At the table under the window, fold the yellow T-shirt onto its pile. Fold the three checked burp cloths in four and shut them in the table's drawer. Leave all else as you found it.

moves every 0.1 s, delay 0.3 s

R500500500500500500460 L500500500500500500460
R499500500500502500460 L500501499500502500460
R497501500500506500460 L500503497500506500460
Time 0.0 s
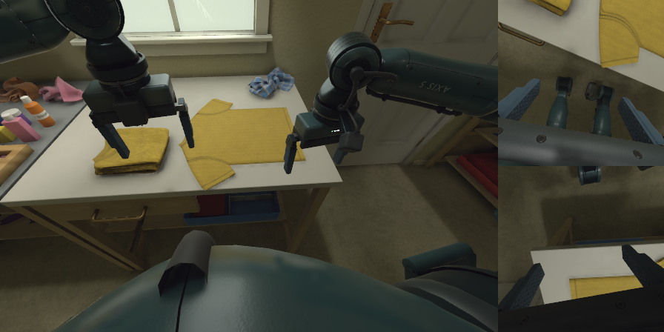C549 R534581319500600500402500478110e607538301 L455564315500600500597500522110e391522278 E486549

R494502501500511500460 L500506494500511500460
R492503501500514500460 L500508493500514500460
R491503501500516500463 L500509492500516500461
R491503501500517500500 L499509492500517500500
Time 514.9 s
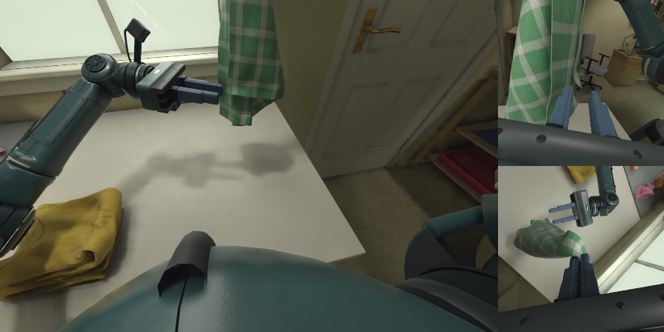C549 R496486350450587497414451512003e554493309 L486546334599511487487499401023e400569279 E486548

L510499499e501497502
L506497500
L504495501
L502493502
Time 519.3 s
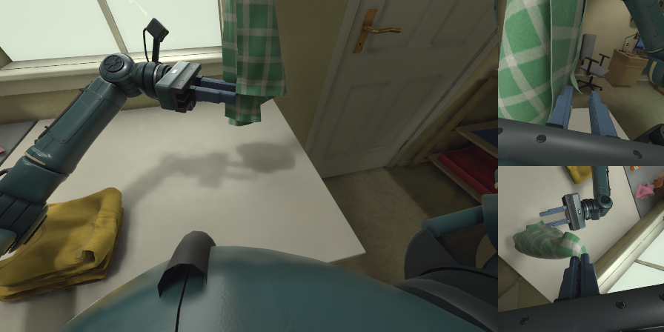C549 R496486350450587497414451512003e554493309 L493546334599511487487500401023e404568281 E486548

hold
hold
hold
L501500501500500500540
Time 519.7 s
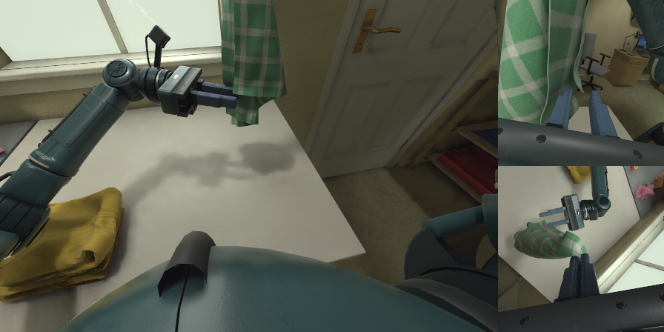C549 R496486350450587497414451512003e554493309 L493548335599511487487500401023e404570281 E486548

L504500501500500500540
L506500502500500500540
L507501503500500500540
L508501503500500500538
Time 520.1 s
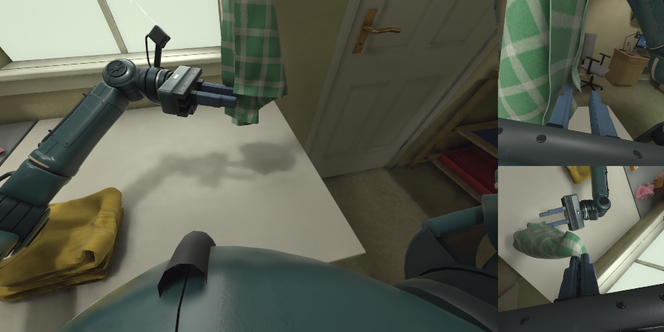C549 R496486350450587497414451512003e554493309 L493548335599511487487500401023e404570281 E486548

L508500503
L507500503
L506500503
L504500503
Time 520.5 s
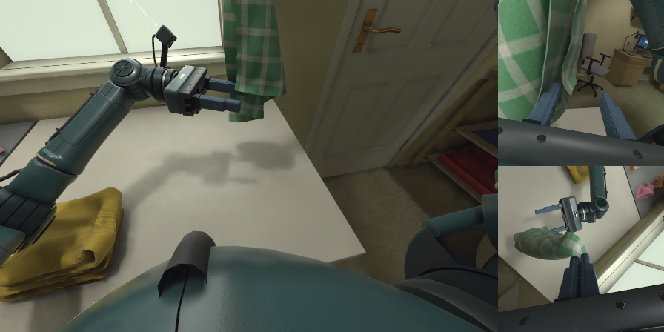C549 R496486350450587497414451512003e554493309 L496549336599511487487500401059e406569282 E486548

L503500502
L501500501
hold
hold
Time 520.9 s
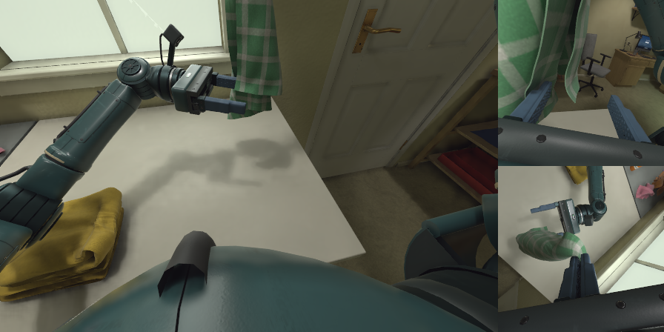C549 R496486350450587497414451512003e554493309 L499548337599511487487500401079e408569284 E486548

L500500500
hold
hold
hold
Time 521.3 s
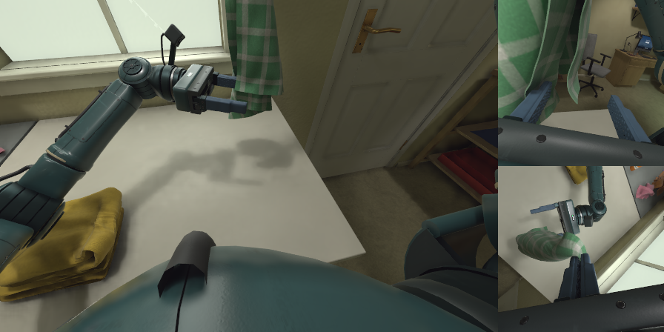C549 R496486350450587497414451512003e554493309 L499548337599511487487500401079e409569284 E486548

hold
hold
hold
hold
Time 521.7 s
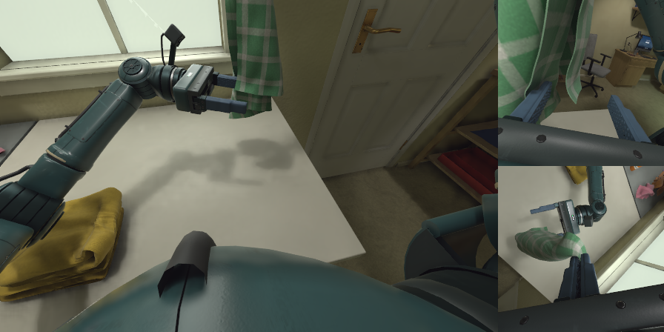C549 R496486350450587497414451512003e554493309 L499548337599511487487500401079e409569284 E486548

hold
hold
hold
hold
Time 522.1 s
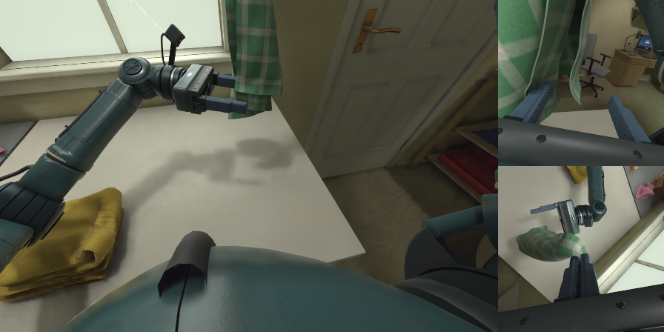C549 R496486350450587497414451512003e554493309 L499548337599511487487500401079e409569284 E486548

hold
hold
hold
hold
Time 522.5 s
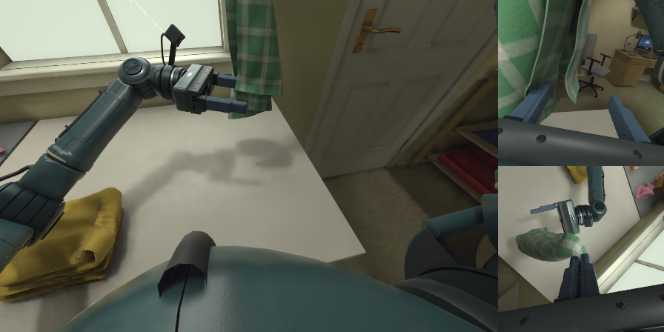C549 R496486350450587497414451512003e554493309 L499548337599511487487500401079e409569284 E486548

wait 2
L499498501
L498496502
L497494503
L496493504
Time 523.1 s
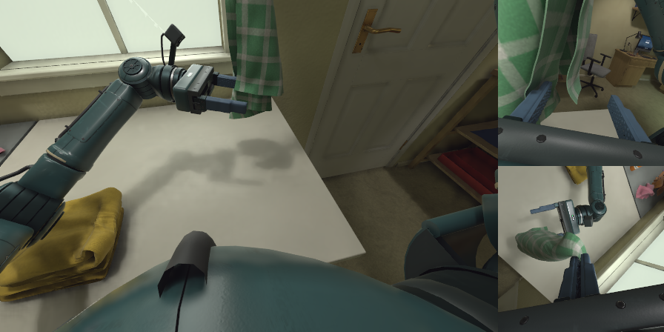C549 R496486350450587497414451512003e554493309 L499548337599511487487500401079e409569284 E486548

L496493504
L496494503
L497496502
L498497502
